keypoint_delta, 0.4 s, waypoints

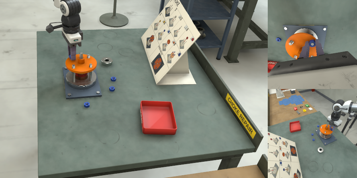R -191 775 1164, 0 100 0, -46 0 89, 21. Base. Camera 896, 6 62 78, 100 -10 0

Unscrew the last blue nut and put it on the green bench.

R500500500501500534499500466 B500500500
